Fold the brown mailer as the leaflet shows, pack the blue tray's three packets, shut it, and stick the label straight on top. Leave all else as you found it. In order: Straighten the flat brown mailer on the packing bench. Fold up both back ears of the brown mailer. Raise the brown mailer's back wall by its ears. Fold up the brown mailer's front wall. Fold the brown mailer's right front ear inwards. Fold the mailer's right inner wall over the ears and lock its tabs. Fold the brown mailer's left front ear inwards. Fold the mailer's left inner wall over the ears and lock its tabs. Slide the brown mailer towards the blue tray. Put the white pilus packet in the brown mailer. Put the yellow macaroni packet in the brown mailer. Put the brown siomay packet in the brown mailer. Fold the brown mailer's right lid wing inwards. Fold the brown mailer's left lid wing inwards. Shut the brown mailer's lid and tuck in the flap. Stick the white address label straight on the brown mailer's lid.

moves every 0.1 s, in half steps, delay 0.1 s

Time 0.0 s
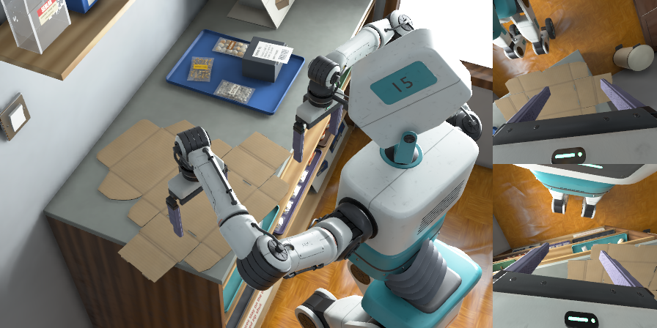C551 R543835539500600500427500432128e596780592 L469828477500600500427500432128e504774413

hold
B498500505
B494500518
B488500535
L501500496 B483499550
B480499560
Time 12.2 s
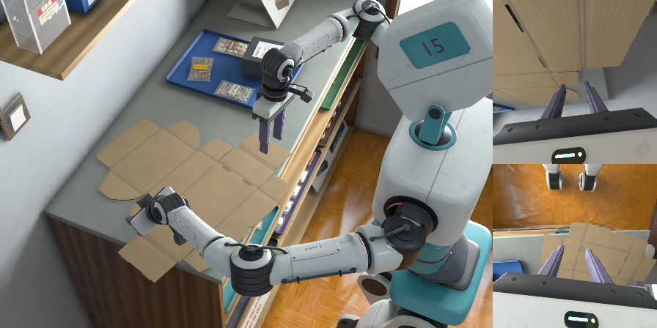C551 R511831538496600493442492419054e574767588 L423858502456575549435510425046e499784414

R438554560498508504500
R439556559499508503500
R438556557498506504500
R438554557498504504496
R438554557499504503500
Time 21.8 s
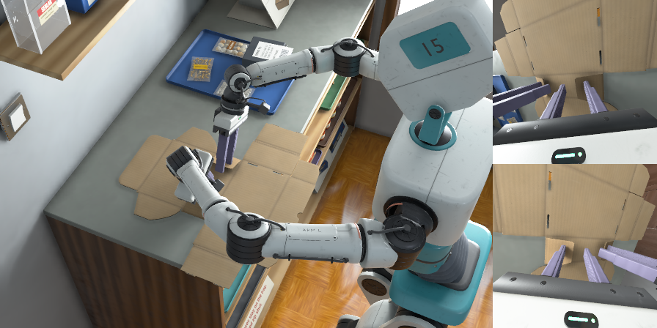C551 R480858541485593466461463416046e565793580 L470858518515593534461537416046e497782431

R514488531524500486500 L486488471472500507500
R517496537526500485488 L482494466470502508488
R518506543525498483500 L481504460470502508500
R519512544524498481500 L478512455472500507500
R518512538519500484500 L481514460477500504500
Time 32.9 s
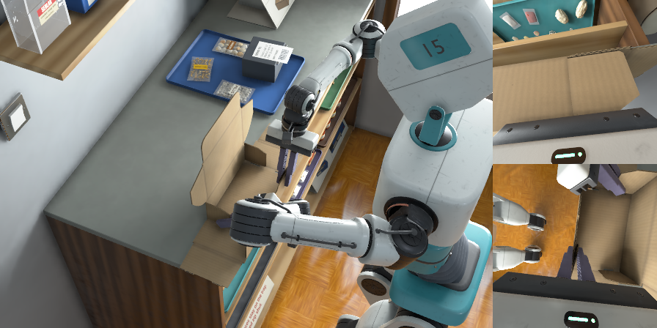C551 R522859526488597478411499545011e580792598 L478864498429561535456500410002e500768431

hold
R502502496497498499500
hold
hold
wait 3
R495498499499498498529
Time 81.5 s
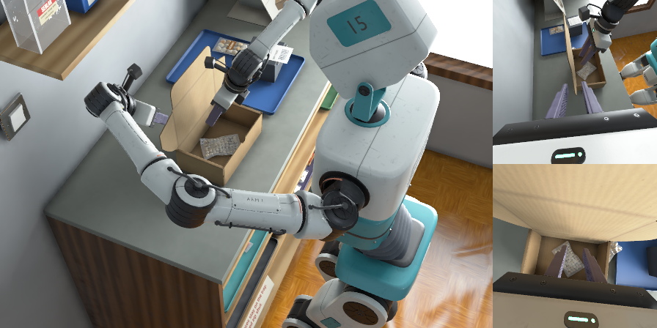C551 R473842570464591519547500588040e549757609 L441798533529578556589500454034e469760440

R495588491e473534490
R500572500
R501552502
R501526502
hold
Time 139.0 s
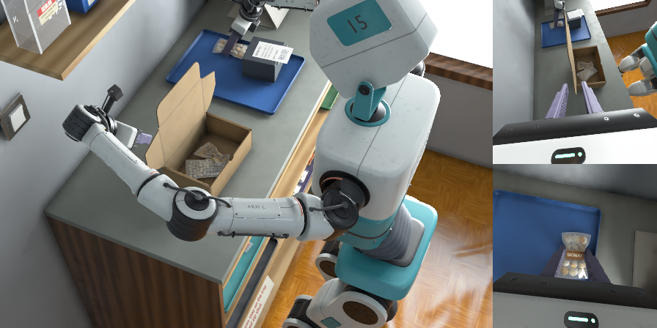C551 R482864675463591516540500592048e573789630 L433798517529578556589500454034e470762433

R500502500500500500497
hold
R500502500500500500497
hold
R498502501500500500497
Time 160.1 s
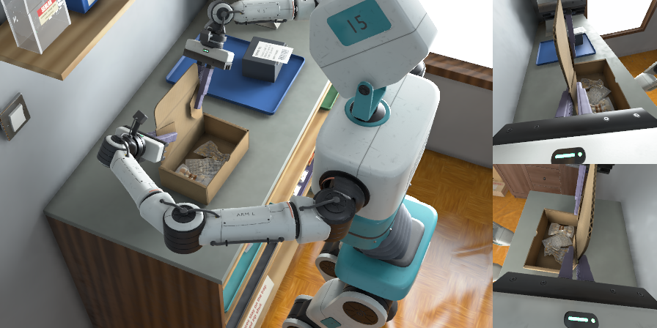C551 R460829571470578444412500547008e554785621 L446829546540558571587500450010e464783439

R510470508e513478506
R521444536
R530426554
R530420559
R511420558
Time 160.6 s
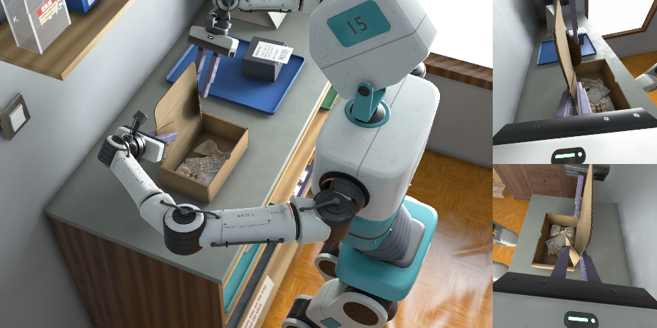C551 R463821575469578445413500549025e558779623 L446829546540558572587500451010e465783438

R487426549
R454440520505500501500 L500500500502500499500
R430454488513502506500
R428472452522502510500
R437484428528504512500
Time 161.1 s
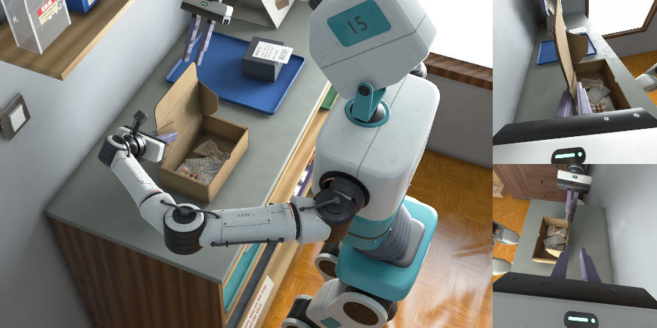C551 R457800585467579448413496549025e551770616 L446829546539558571588500452010e465783438

R441488416529504513500
R443486415528504516500
R446486416527504514500e470460446
R458488420526504513500
R497494435517502509500
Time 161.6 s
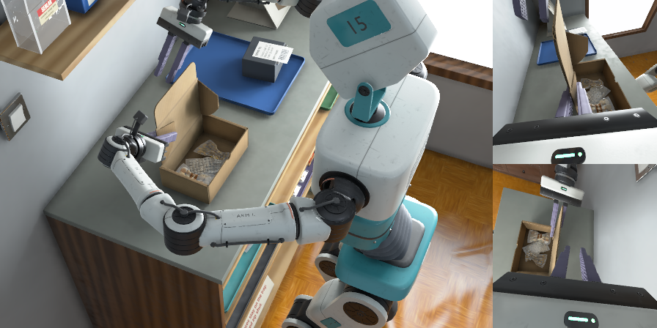C551 R442796566457585468416476548025e540760601 L446829546540558572588500452010e465783438

R536502451507500505508
R550512466 L500500500
R548524472498500501525
R535540477
R523554484
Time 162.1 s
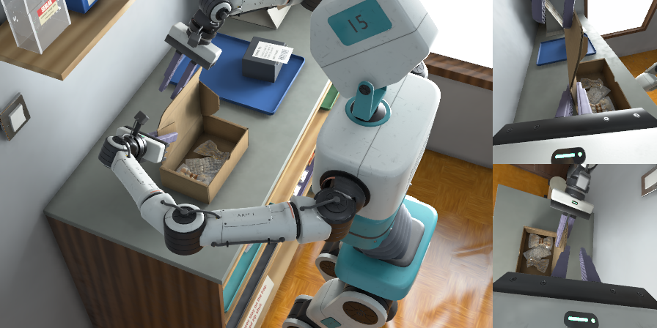C551 R448797551451585479419465546024e544755603 L447829546540558571587501451010e465783438

R511564491
R503562498
R502540496
hold
hold
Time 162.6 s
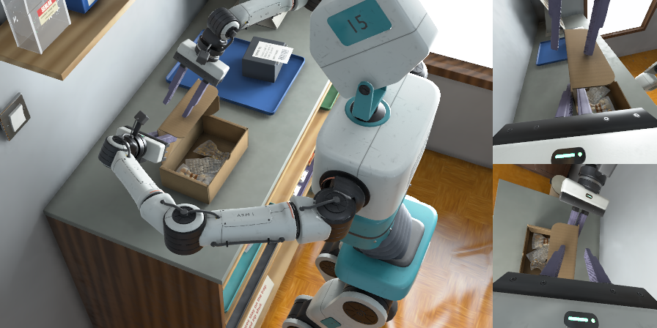C551 R451808549451585478419465546049e545759606 L447829546540558571587501451010e465783438

hold
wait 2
L495500496501494497515
L494504485501492497500
L481508460
L464516435
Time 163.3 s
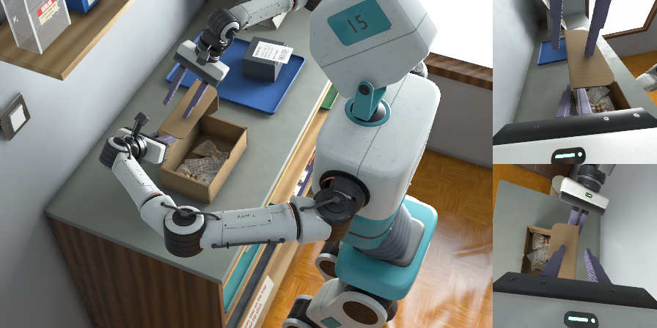C551 R451808548451584478418465546050e545759606 L447829545538557572588501453010e465783436

L454518425
L450524434499500498482
L447538478
L451550527500504500500
L485556557498512501500
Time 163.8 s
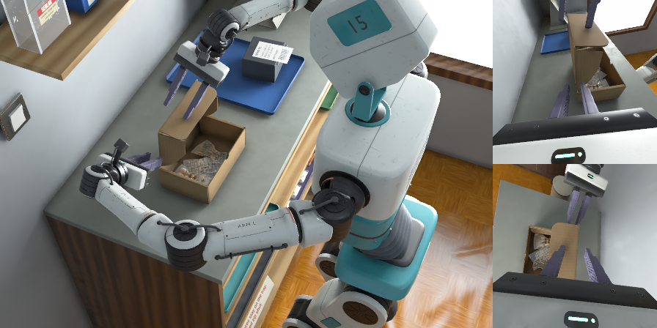C551 R451808548452585478418466546050e545759606 L434836530538557573589500454025e465787433

L520558569498516501485
L536556574501516502500
L539552570501516502500
L535542556498512501500
R502506503502498499490 L534530543498506501500e504508535
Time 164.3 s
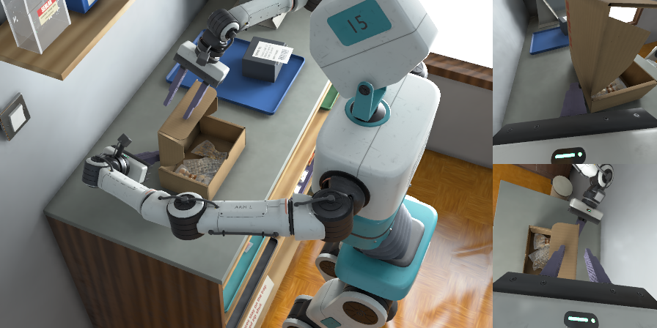C551 R451808548452585478418466546050e545759606 L438850547548557567581500442000e465797458

R513514499502496499500 L532522530e499500503
R528526493502496499500 L529516522
R539536487502496499500 L516508511500500500500
R544544481
R544554481
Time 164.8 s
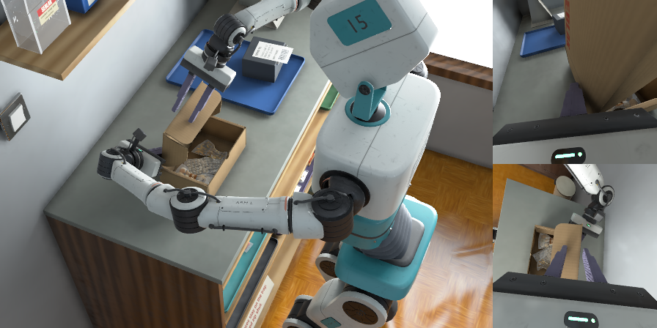C551 R456812546452585477417465544040e547760609 L445856555549557565580500440000e465799462

R542558480e509506511 L505502501
R535556484e507506508
R525548488e501512506
R511532496e499508503
hold
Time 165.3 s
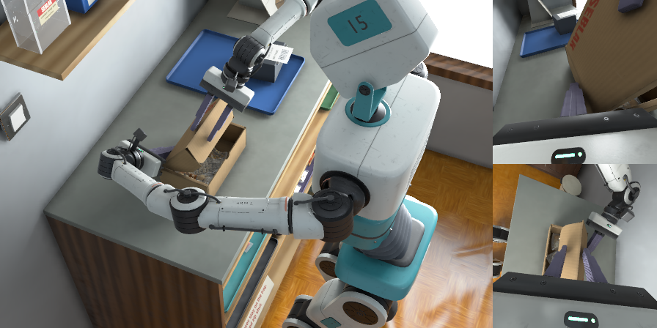C551 R467823541453585477417465543040e549762612 L445856555549557565580500440000e465799461

hold
hold
R492512507 L500502500500500500500
R491518508500498500505 L497502499500498500500
R496538505
R505558501502500499510
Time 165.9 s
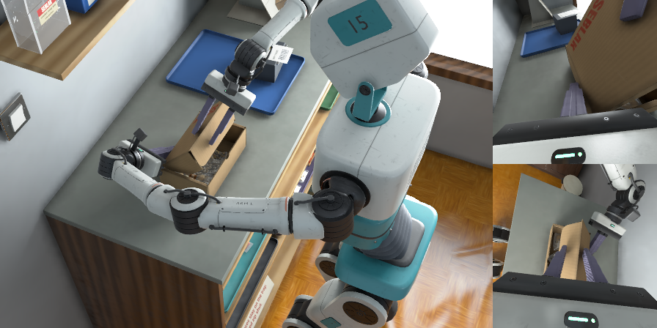C551 R468826540453585476416466543041e549762612 L445856555548558566580501440000e465799461

R504556500
R501540502502500499507
R499530503501500502500
R501526502
R499516503
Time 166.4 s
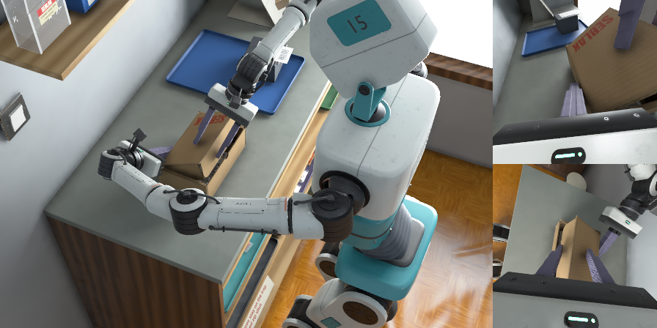C551 R470837539454585475416466542060e548767613 L445856555548557566581500441000e465799461

hold
hold
R508510498501500497522
R519514493501500497540
R526520489499502498540
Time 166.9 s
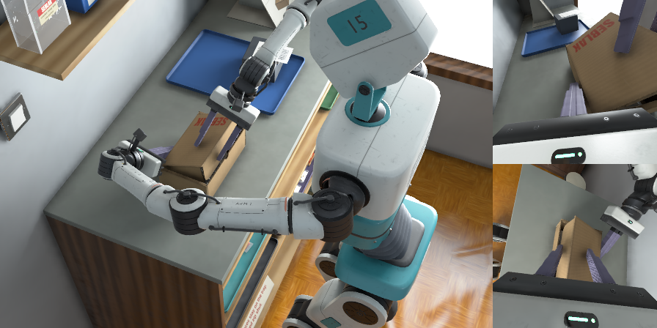C551 R471839538453585476416465542060e548768613 L445856555549557566580500441000e465799461

R526526489499502498540
R520532491501500497540e495506499
R513536495502500499525e495506499
R507538496
R506536499499500498500
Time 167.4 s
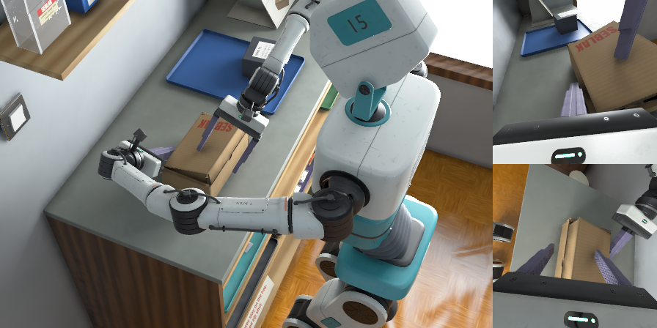C551 R476845536453585476416465542102e548769613 L445856555549557566580500440000e465799461

R502522499
R502512499
R500504500
L500500500
hold
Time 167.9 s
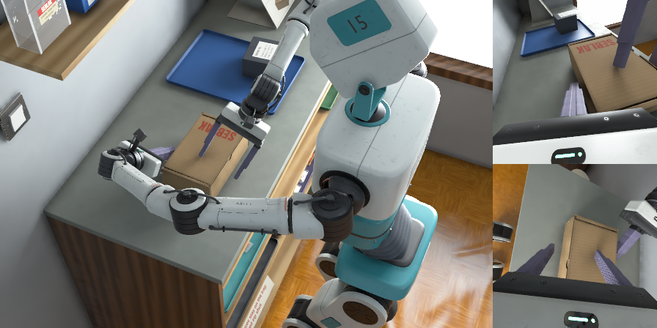C551 R477850535453585476416465542102e547772613 L445856555549557566580500440000e465799461

hold
R500476500
R502448503
R506424515502500499500
R515420533506500499500 L499496498
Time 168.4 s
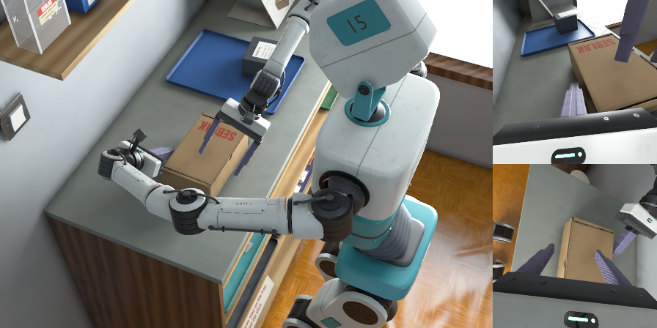C551 R477847535453585476416466542102e548769613 L445856555549557566580500440000e465799461

R528448563509502499500e555464526 L491480493
R538482589512504497500 L482462485
R545498601515504498500 L480442474503496498500
R546502603515504498500 L484432468508492493500
R545504601517504497500 L501442467516488491500
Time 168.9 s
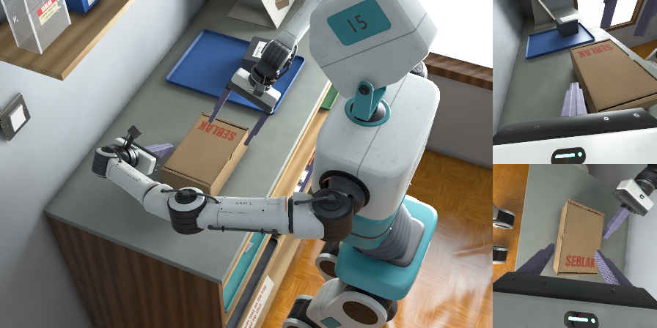C551 R484833551454587484417463541102e564762622 L442850552549557566580500441000e464795457

R545504601517502497493e579506528 L523462468521484488500
R546502603517502497500e581508524 L537474460521484485500
R545502604517504497484e583516523 L544478453518486487500
R545502604515504498500e581520515 L543484454512492493500
R546502603515504498473 L537496460
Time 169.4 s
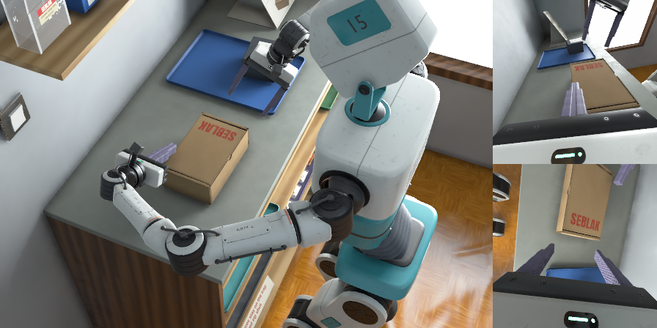C551 R498834582455589499417458537102e587766630 L448837541543540581588500453000e466795430

R546502603517506497500 L519500477
R545502604517506497489
R544502602517504497500 L502500499
R545502601517504497489
R546500603517504497500
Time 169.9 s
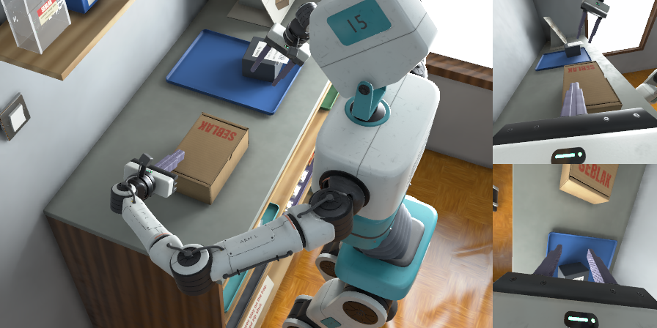C551 R511834610456589513418454534064e609775632 L453837535543538582589500454000e469795422

R545500604517504497493
R545502601515504498500
R546502598515504498500
R538500584513504499500
R528498563511504498500
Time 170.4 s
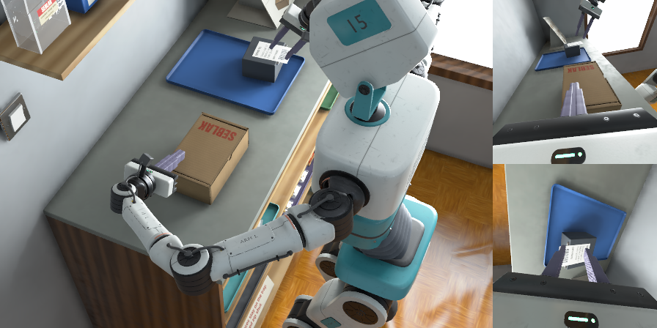C551 R524835638458587527418451529046e626785628 L453837535543537582589500454000e469795422

R515500533
R504500511
hold
hold
R499520498
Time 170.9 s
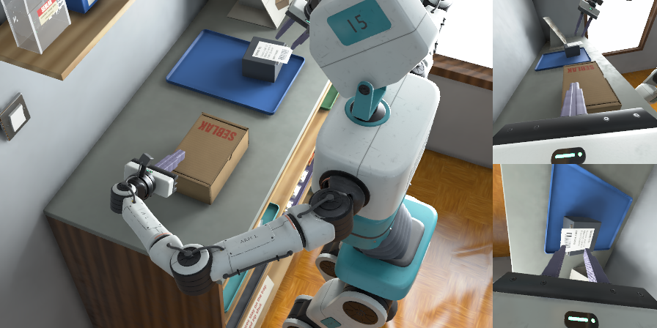C551 R528834647459586532418450528046e630787627 L453837535543538582589500454000e469795422

R497542499
R498556501
R497558502
R490544503
R483542507500500500500
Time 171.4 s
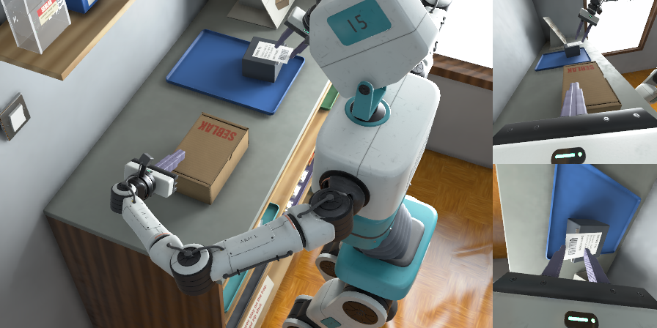C551 R527844647459585532418450528046e630788626 L453836535543537582589500454000e469795422

R480542509
R480540509
R477532509
R485520506498500501500
R490510506
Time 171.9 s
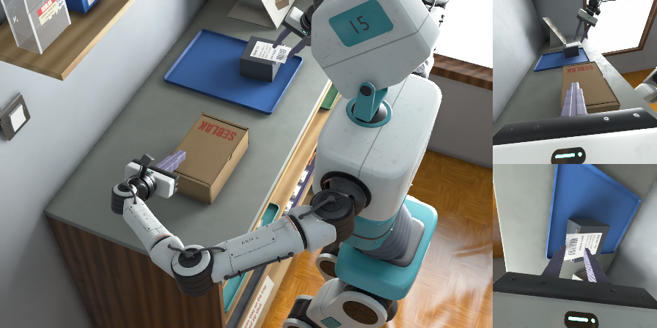C551 R525844647460585533418450528045e627786628 L453836535543537582589500454000e469795422

R488500507
R488498507
R488500507503500505460
R493502504502500503460
R493502504502500503460
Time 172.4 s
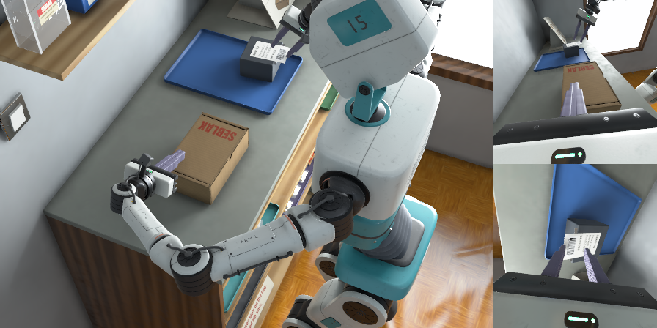C551 R524843648460586531417452528047e626786628 L453836535543537582589500454000e469795422

R493500504502500503460
R497500502501502502479 L498502501
hold
hold
hold
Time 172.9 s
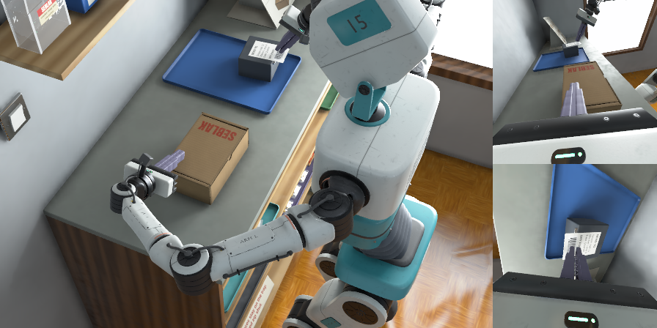C551 R523843648459585532418450528004e626786628 L453837535543538582589500454000e469795422

hold
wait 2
R500478500
R499456498
R497440495
R493434488
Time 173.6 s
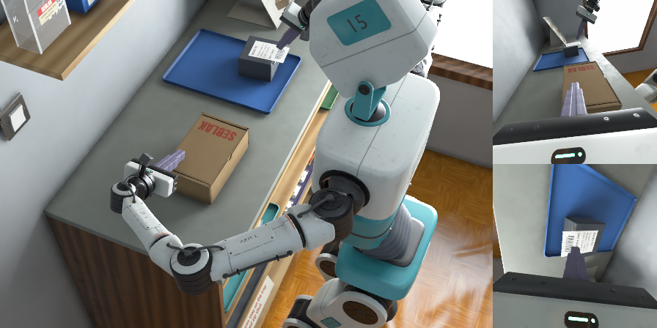C551 R523838648459585532418450528000e626786628 L453837535543538582589500454000e469795422

R485422474
R475420457
R462444434500502500500
R449476416e428454512
R440496410500504500500e417450509
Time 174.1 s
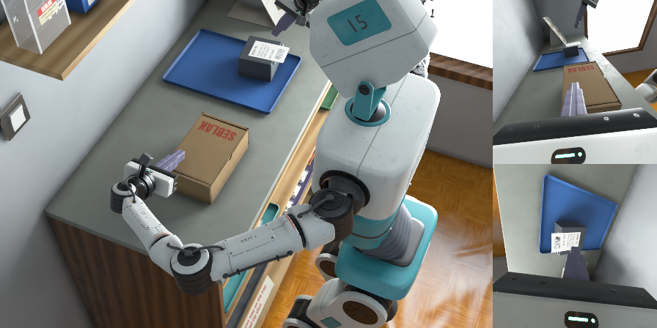C551 R518819638459585533418450529000e617779631 L453837535543538582589500454000e469795422

R439500408500504500500e407452504
R441504407e403456497
R442504409498502501500e401460489
R440504410498504501500e396460480
R439504408498504501500
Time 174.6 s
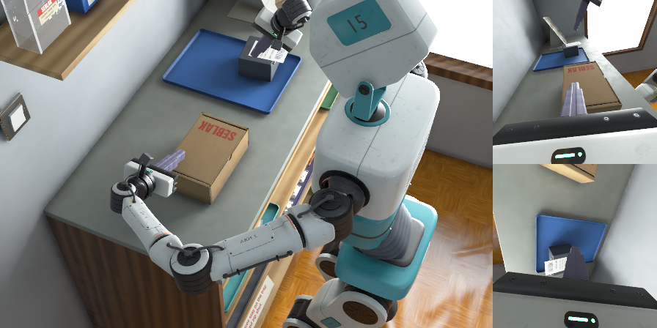C551 R501819613461585534419450531000e591766631 L453837535543538582589500454000e469795422

R441502407
R441502407500502500500
R441502407500504500500
R439504408498504501500e407480436
R439502408
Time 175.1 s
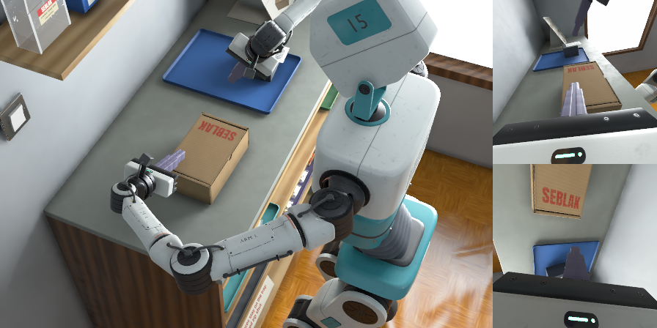C551 R485820588463586536420451535000e561758619 L453837535543538582589500454000e469795422

R442502409499502503500
R442502409501504502500
R441502412
R451502424498502501500
R464502442
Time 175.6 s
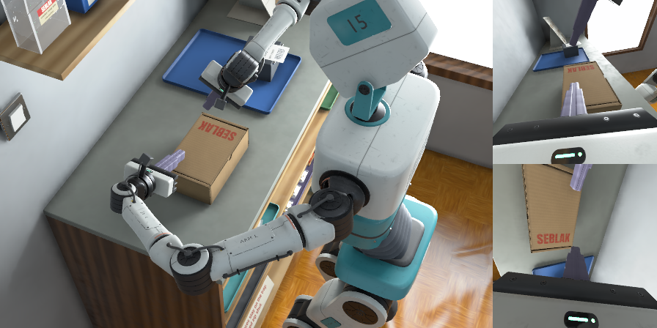C551 R469821562464585537422450537000e539756597 L453837535543538582589500454000e469795422

R480502470
R492500491
hold
hold
R516496519
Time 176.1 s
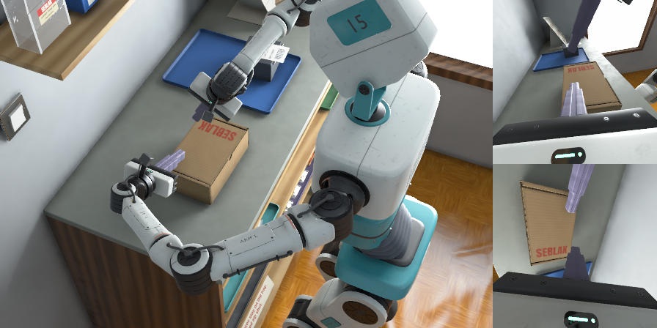C551 R463821554464586537422450538000e534757589 L453837535543538582589500454000e469795422

R533494541
R548494562501500502500
R557496573
R559502581502500503500e569494573
R556510583503498505500
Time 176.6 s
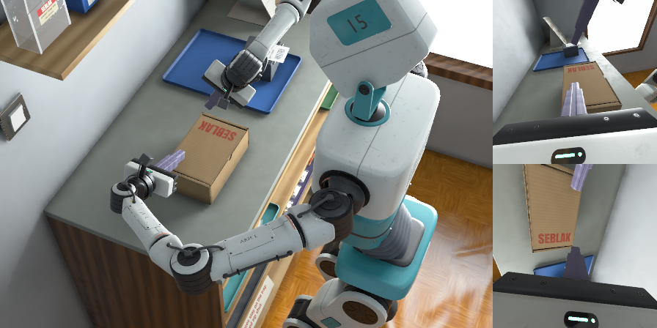C551 R471820564462585537422449538000e543756602 L453837535543537582589500454000e469795422

R556516583503496505500
R554516584503496505500
R555516586503498505500
R554516584503498505510
R554518584503498505508e602530547
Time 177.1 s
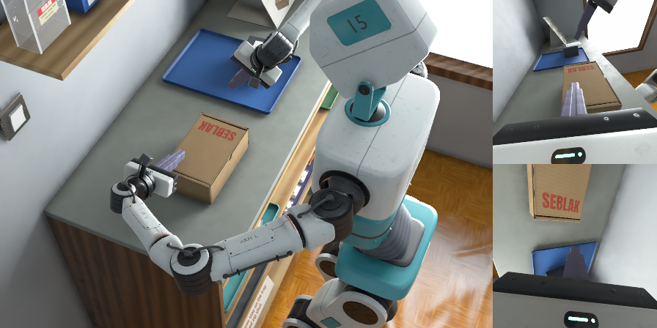C551 R488824590456581538425443534000e566760622 L453837535543537582589500454000e469795422

R553516582504498507512e609534540
R553516582504498507500e613542531
R554516584504498507508
R554516584504496507500
R554516584503496505506
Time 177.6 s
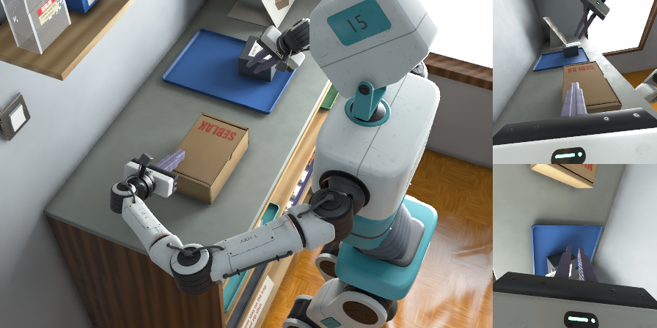C551 R503828613449577539428437530018e598771632 L453837535543537582589500454000e469795422

R554516584503498505500
R554516584504498507504
R553516582504498507500
R552516581504498507500
R544512567503498505500
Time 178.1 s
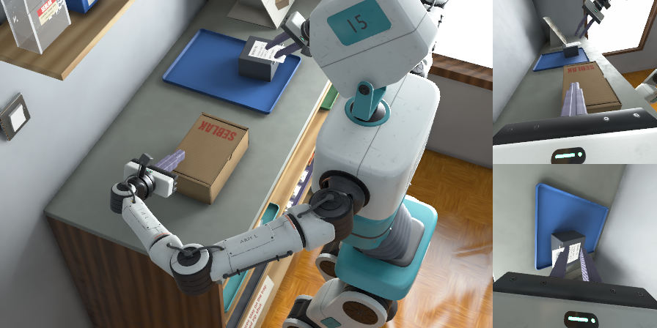C551 R518833636443572539431432525028e630788626 L453837535543537582589500454000e469795422

R534510550502498503500e545530469
R519506528
hold
R500500500
hold
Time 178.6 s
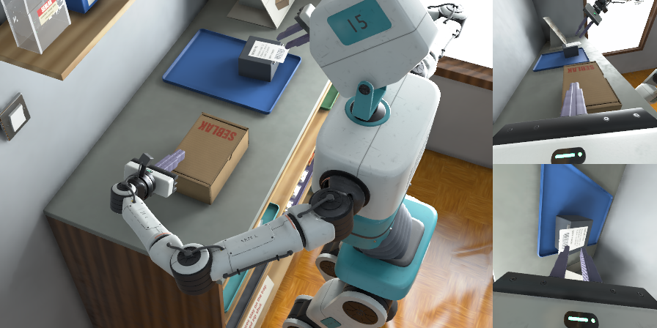C551 R526835647440570539433429523028e641794619 L453837535543538582589500454000e469795422

R500502500500500500508
R505520497
R511540496
R510546497
R503544498
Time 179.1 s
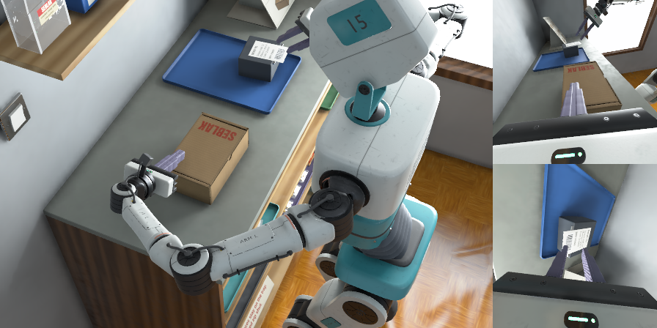C551 R526838647440570539433430523036e642794619 L453837535543538582589500454000e469795422

R492536502
R481526507
R477518509
R477514509
R487504505
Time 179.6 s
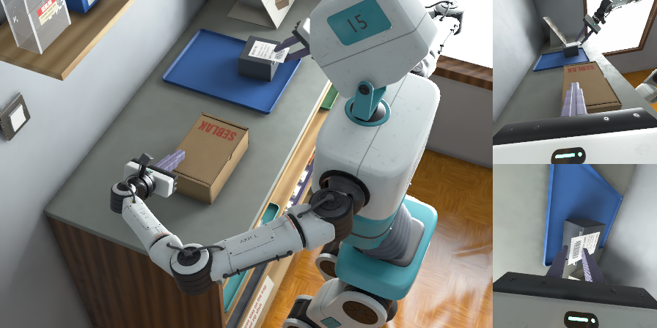C551 R524848648440570539433430523036e639792621 L453837535543538582589500454000e469795422

R496494500
R500486500
R500484500
R498482501
R496482500
